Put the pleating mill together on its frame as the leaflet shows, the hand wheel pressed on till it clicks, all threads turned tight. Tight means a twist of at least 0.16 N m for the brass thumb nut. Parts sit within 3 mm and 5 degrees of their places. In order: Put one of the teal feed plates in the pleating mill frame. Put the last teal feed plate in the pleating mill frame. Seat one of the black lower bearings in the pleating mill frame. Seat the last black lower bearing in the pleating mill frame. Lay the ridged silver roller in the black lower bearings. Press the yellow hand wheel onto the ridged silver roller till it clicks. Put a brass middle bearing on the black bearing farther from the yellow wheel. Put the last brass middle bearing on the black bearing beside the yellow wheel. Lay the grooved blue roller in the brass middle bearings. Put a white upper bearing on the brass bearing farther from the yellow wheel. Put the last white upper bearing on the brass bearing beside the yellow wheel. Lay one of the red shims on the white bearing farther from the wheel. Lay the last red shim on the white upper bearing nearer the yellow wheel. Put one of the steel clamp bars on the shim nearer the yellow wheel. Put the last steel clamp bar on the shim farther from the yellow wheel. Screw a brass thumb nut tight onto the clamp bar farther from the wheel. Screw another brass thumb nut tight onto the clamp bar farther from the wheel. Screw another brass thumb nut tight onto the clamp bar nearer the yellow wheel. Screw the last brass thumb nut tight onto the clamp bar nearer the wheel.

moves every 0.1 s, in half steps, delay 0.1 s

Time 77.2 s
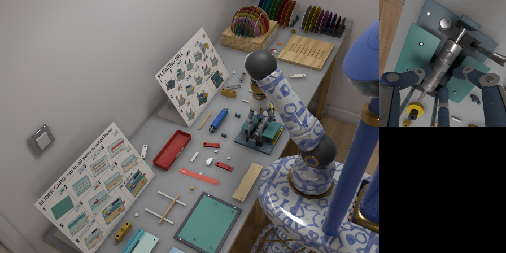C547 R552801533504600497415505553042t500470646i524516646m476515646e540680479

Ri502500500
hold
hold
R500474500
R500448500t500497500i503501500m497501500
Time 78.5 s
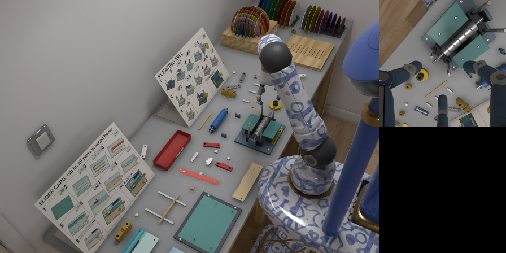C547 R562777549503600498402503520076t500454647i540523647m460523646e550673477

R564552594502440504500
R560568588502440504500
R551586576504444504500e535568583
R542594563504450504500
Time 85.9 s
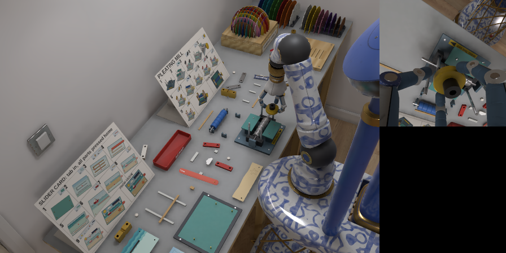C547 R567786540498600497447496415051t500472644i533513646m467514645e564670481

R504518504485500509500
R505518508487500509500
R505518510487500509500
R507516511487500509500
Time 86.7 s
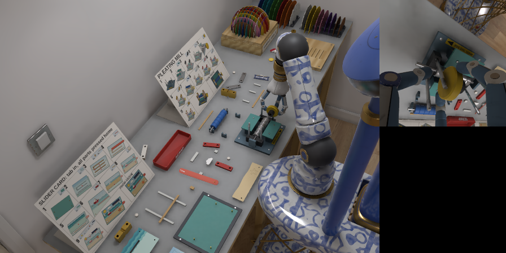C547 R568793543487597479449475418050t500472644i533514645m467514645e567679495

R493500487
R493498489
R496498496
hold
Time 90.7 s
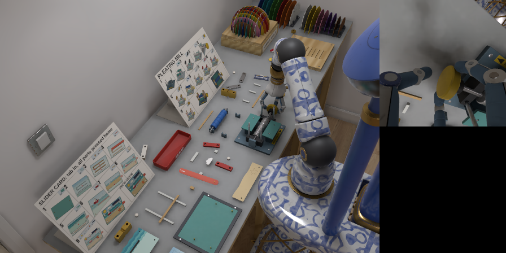C547 R572810561495600492449490415049t500472644i533510645m467511645e569692507

R500500500500500500500
hold
hold
hold
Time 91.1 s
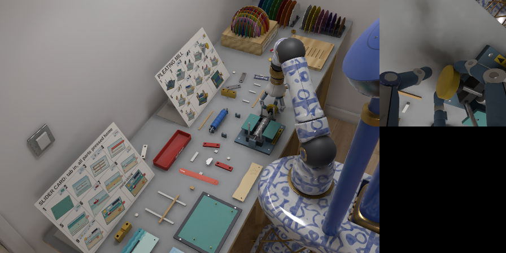C547 R571810561495600492449490414049t500472644i533510645m467511645e569692507

hold
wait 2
R502500502
R506500506
R507500511
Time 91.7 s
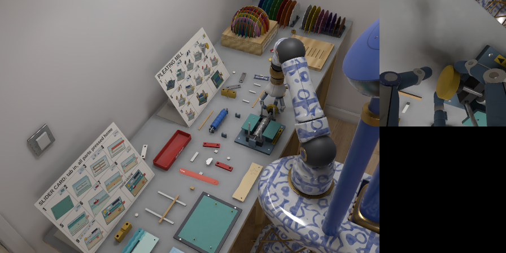C547 R572810561495600492449490414049t500472644i533511645m467511645e569692507

R507498511
R504498506
hold
hold
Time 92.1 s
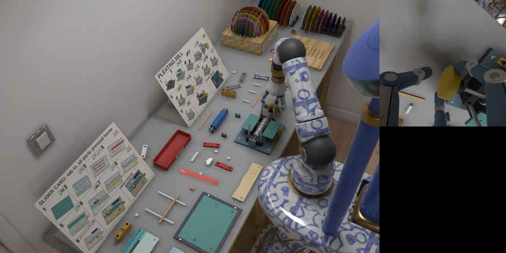C547 R573810563495600492449490415050t500472644i533512645m467512645e570693508

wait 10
R498498496500504500500
R497498492502506498500
R495498490
R495498492
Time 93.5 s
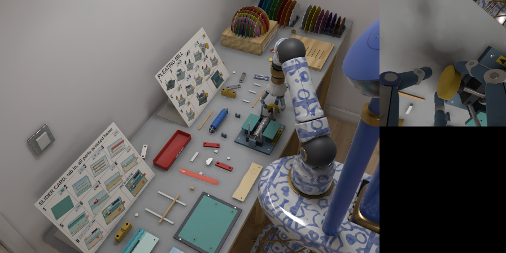C547 R572810562495600493447491416050t500472644i533512645m467512645e569692507

R495500492
R495500490
R493500487
R493498487
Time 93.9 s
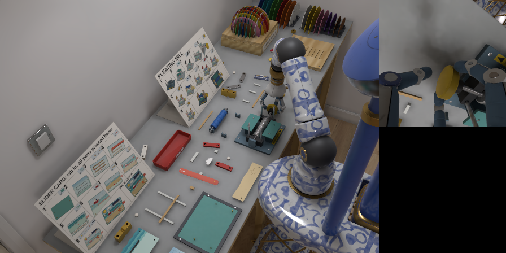C547 R572810561496600493447492416049t500472644i533510645m466511645e569691506

R500498500500500500500
R502500502
hold
hold
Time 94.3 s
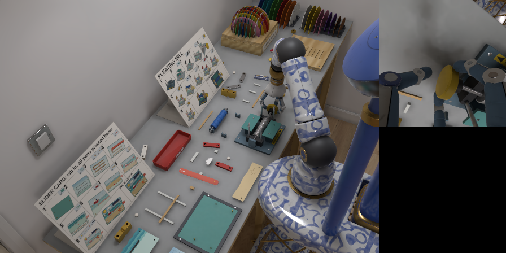C547 R572809561496600493447492416049t500472644i532509645m466510645e569691506

hold
hold
R504500506498500502500
R507500513
R507500511
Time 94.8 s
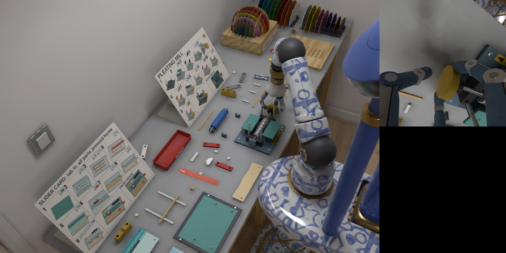C547 R572809562495600492447491416049t500472644i533511645m467512645e569691507

hold
hold
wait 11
R500498498500502498500
R498498494500504498500
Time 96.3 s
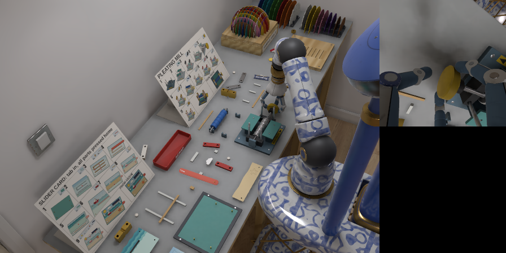C547 R573810563495600492447491416050t500472644i533512645m467512645e570692507

R497498492
R497500490
R497500490
R495498490
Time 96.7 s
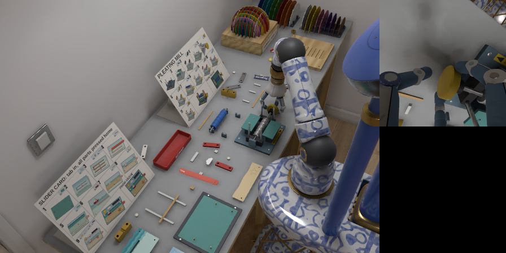C547 R572810561496600493445491417050t500472644i533512645m467512645e569691506

R495498490
R495500492
R493500491
R493498491
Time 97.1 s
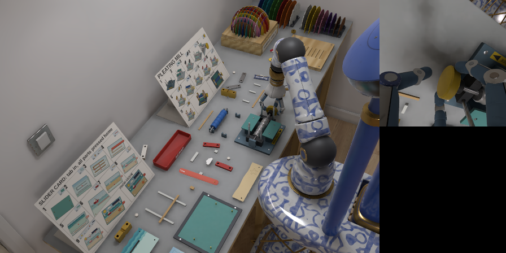C547 R571809559496600493445491417050t500472644i533512645m467512645e569690506

R495498490
R495500490
R495500492
hold
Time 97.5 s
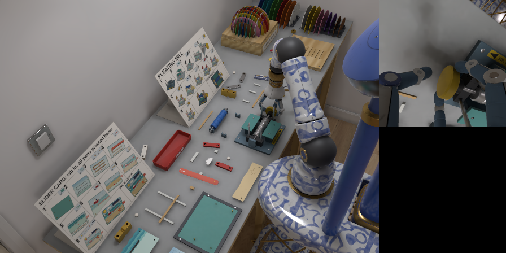C547 R570809557496600493445492417049t500472644i533511645m467512645e568689505

hold
hold
R500500500500500502500
R504500502
R506498504
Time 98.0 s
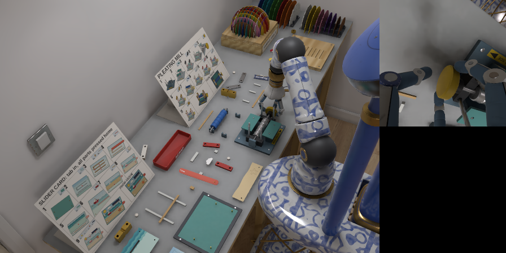C547 R570809557495600493445491417049t500472644i533511645m467511645e568689504

R504498506
hold
R502500502
hold
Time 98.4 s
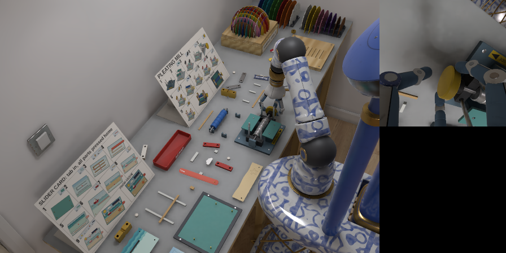C547 R570809558495600493445491417050t500472644i533512645m467513645e569689505

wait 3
Rt500499500i489498497m511497497
Rt500493501i496502499m505501499
Rt500485503i505507501m495506501
Rt500482502i509509501m491509501
Ri509510501m491509501
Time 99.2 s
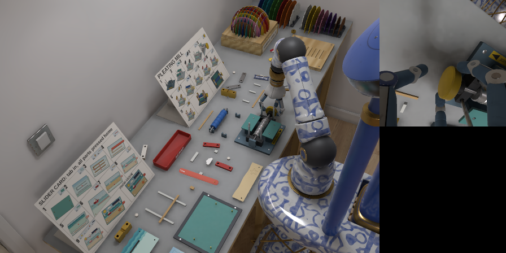C547 R571809558495600493445491417062t500461646i535516646m464516646e569690505

Rt500494500i505507500m495507500
Ri502503500m499504500
R500498500i500501500m501501500
hold
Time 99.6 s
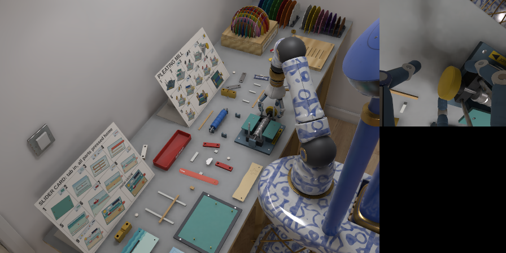C547 R571809558495600493445491417081t500452646i542524646m458524647e569690505

hold
R500476500t500498500i501501500m499501500
R498450504t500493500i506504500m494504500
R481436519506500496500t500490500i508505500m491505500
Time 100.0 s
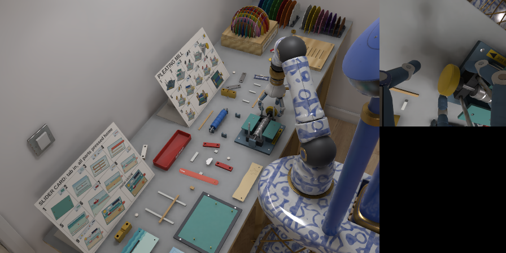C547 R571807558495600493445491417081t500452646i542524646m458524647e569688504

R459438539513498493500i507504500m493504500
R436450562517496489500
R421462577519494487500t500499500e438520496
R414476584523494486500
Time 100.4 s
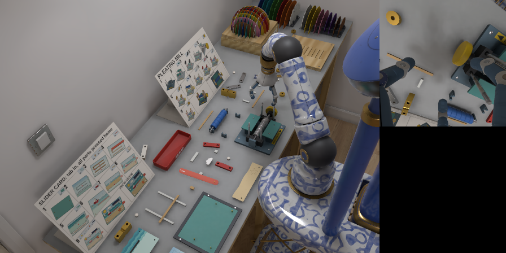C547 R561794569501600502447502416099t500442646i550529646m450529647e564685500

R410486586527494484500
R410496586527494484500
R410504586527494486500
R412516586527494488500
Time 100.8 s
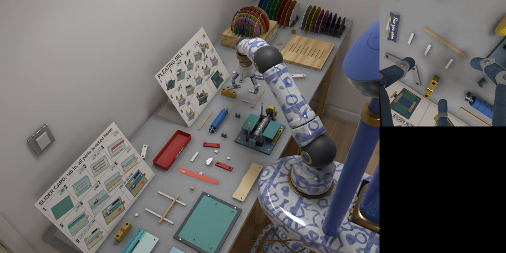C547 R542791587512597520452523415100t500442646i550529646m450529647e550694502

R416526581525494490500
R438538562519496491500
R461544539514496495500
R485530519
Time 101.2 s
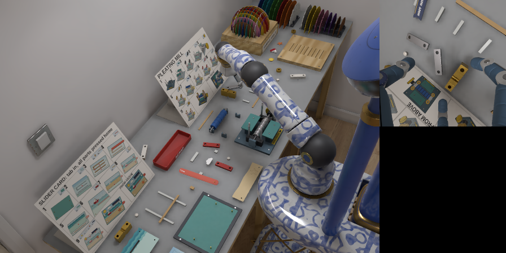C547 R527797602518592534457538418100t500442646i550529646m450529647e540713507

R498512506
R502502502502500500500
hold
hold
R500500500
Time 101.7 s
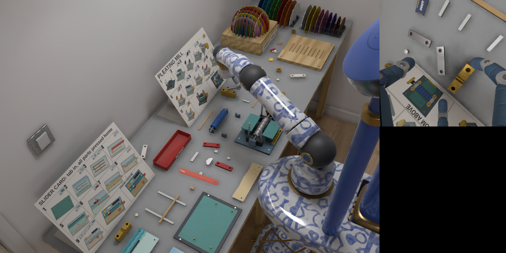C547 R526799604519591536458541419100t500442646i550529646m450529647e539718508

hold
R498508498
R494524496
R492536495
R494540498
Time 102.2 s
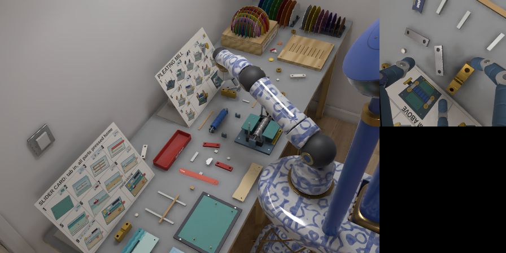C547 R525803604519591536458541419100t500442646i550529646m450529647e538719508

R498536498
R500528500
R500518500
hold
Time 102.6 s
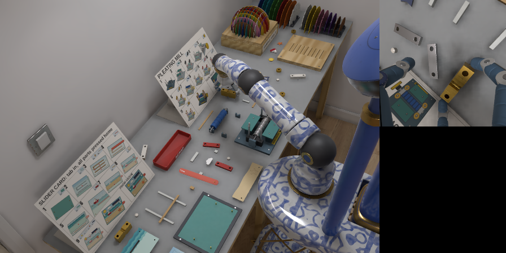C547 R524810603519591536458541419100t500442646i550529646m450529647e538724509

hold
hold
R500500498t500507500i495497500m505497500
Rt500512500i490494500m509494500
R500498498t500511500i489494500m510494500
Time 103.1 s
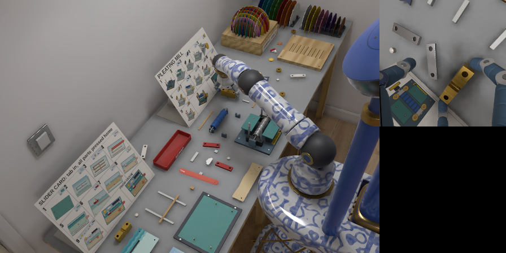C547 R524810603519591536458541419093t500446646i548528646m453528647e537724509

R498498498t500507500i490494500m510494500
R498498498t500508500i501501500m500501500
R498498498t500511500
R498498496t500512500
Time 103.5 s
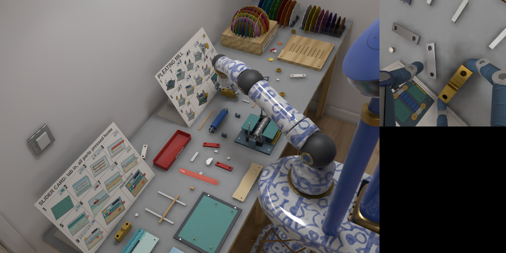C547 R524810603519591536458541419080t500458647i545525647m455524647e537724508

Rt500512500e492502497
Rt500500499i494497500m506497500
R500500498t500502498i487493499m513493498
R500500496t500507496i479489496m520489496
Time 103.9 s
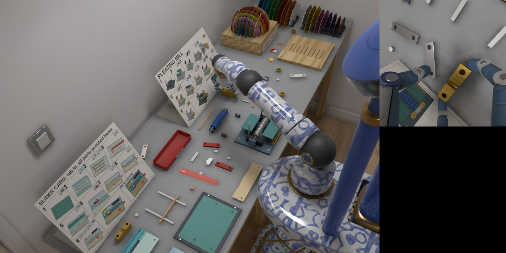C547 R524810602519591536458541419074t500469646i545526647m456525647e536724508

Rt500510497i478489496m521489496
R498498498i479491496m521491496
Rt500502499
R498496498
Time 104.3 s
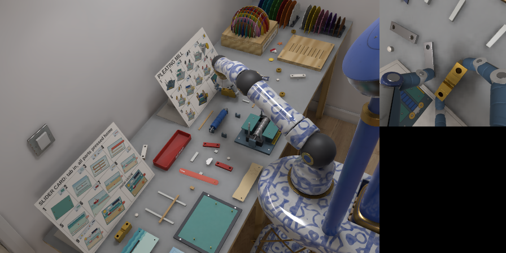C547 R523811602519591536458541419062t500477643i543519646m457518646e536723507

hold
R500496498
hold
hold
hold
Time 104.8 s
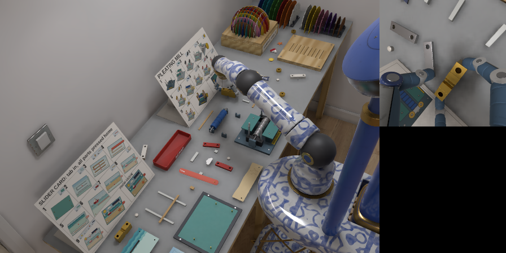C547 R523811602519591536458541419062t500477642i543518646m457518646e536723507

R500494498
R500476494
R503456482
R515442449496502502500
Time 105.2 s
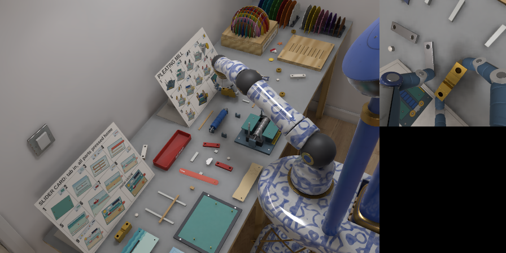C547 R523809601519591536458541419062t500477642i543518646m457518646e536721507

R526440414494504502500
R531440390492504503500
R536444382490502503500
R538446380490504503500e521400423
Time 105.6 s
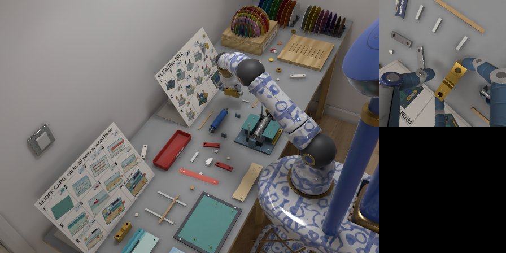C547 R528797585517593534456538419062t500477642i543518646m457518646e535700495

R536448380488504503500e527410422
R534452378488504503500
R536454378488504503500
R538456378488504503500
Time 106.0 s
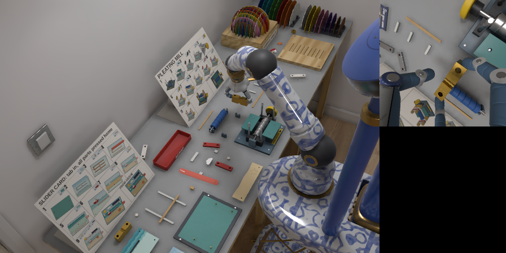C547 R535787560514595528453531418062t500477642i543518646m457518646e542679478

R538456378488504503500
R536460378488504503500
R534468384490504501500
R528486412492504501500
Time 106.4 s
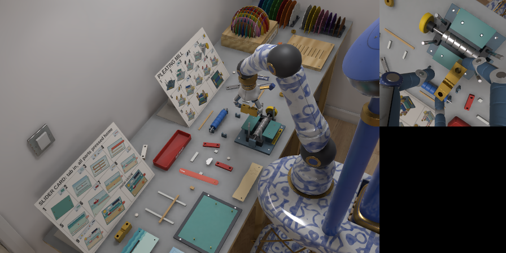C547 R543778534511597521450524417062t500477642i543518646m457518646e556665461

R518502445
R508504474
R501500492
hold
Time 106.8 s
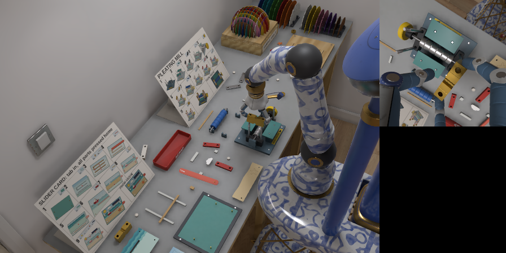C547 R547777520511598518448521417062t500477642i543518646m457518646e565660454

hold
hold
hold
R498500496511500493500
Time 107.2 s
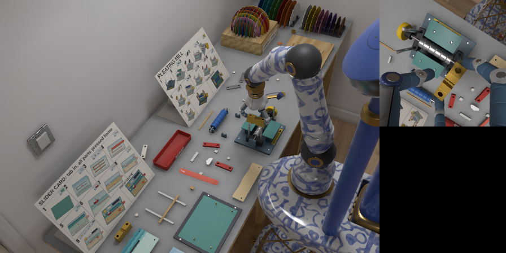C547 R547777520511598518448521417062t500477642i543518646m457518646e564661454

R497502492523500486500
R495502490527500484500
R493500491527500486500
R494498496517500491500
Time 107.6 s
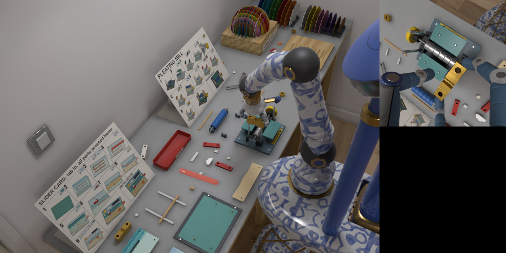C547 R546778519520592532451538422062t500477642i543518646m457518646e562661451

R498498498506498496500
hold
hold
hold
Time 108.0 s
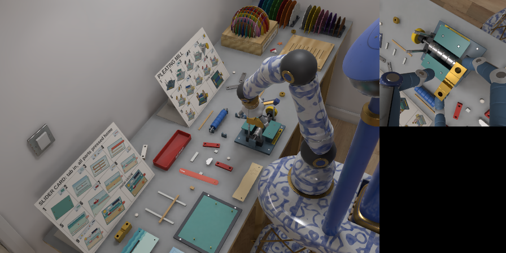C547 R546778519522590537452544424062t500477642i543518646m457518646e560661449

hold
hold
R498500498506502496500e483504489
R496504498513502493500
R496508498511500493500
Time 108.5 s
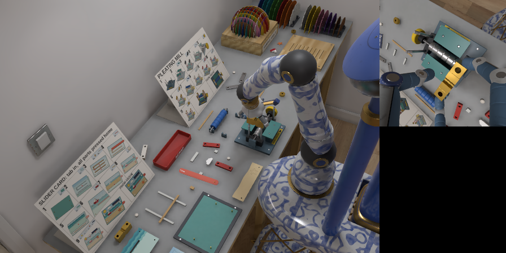C547 R546778519523590538452544424062t500477642i543518646m457518646e559661448

R500510498
R500510500
R500508500
R500508500
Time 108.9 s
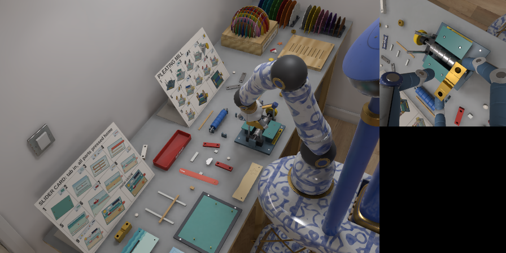C547 R545780519526586543454550427062t500477642i543518646m457518646e553663446

R500508500
R500508500
R500508498
R500508498
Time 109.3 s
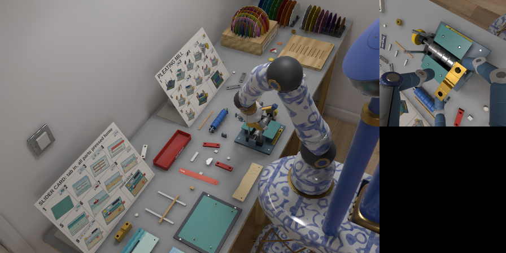C547 R545782519526586543454550427062t500477642i543518646m457518646e550664447

R500508500
R500506500
hold
hold
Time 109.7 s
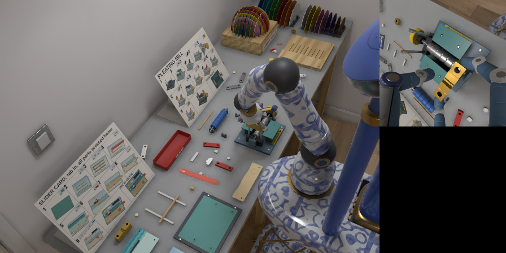C547 R545784519526586543454550427061t500477642i543516646m457516646e549665447

R502500502
hold
hold
R500500500
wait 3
R502500500
R502500498
R504502498
R504502500i480497497
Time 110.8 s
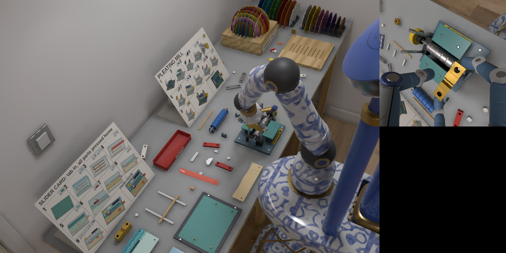C547 R545784518526587543454550427061t500477642i543516646m457516646e549665447

R504500502500502500500
R502500504
R502502504
R500502504
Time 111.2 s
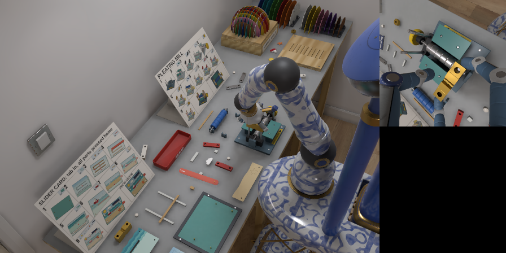C547 R545784518526587542453550427061t500477642i543516646m457516646e549665447

R498502504
hold
R498500502
R498500500
R500502500
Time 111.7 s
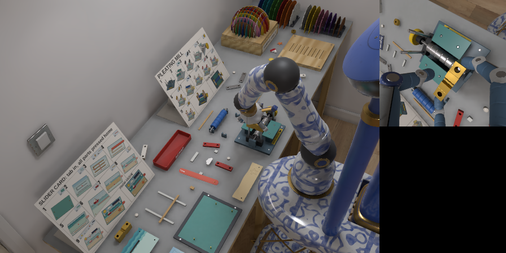C547 R545784518527587542453550427061t500477642i544516646m457516646e549665447

hold
R502502502
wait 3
R500500504
hold
R502502504
R504502502
hold
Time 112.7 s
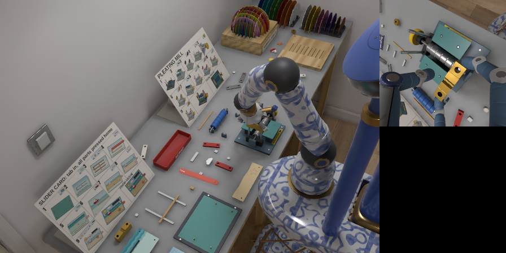C547 R545784519526587542453550427061t500477642i544516646m457516646e549665447

R504502500
R502502498
R500500498
hold
R498502500
R498502502
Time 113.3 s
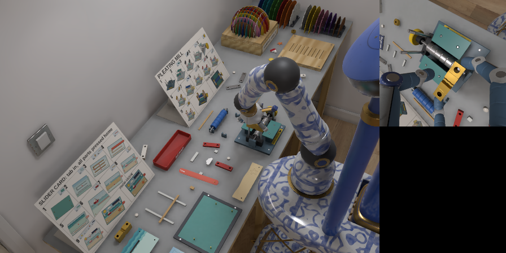C547 R545784518526587542453550427061t500477642i543516646m457516646e549665447

R498500504
R500500504
R502502502
hold
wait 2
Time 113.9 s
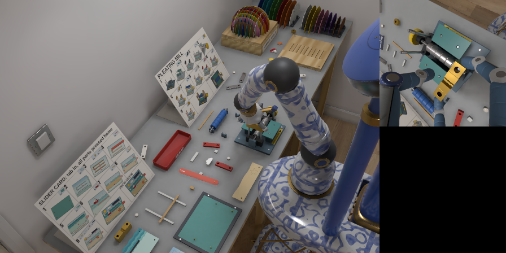C547 R545784518526587542453550427061t500477642i544515646m457516646e549665447

R500502502
R498500502
R498500500
R498502498
R500502498
R504502498
R506500502
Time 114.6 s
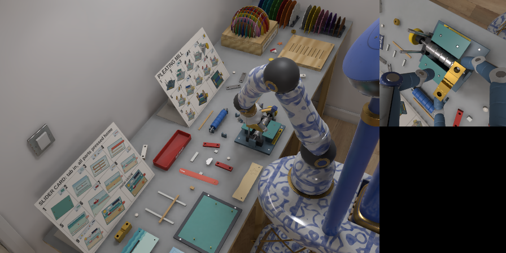C547 R545784518526587543453550427061t500477642i543515646m457516646e549665447

R506500502
R504502504
R504502506
R500500506
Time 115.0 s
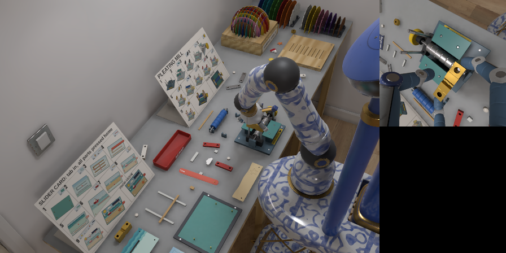C547 R545784518526587542453550427061t500477642i543516646m457516646e549665447

hold
R498502502
R500502500
Ri479497497
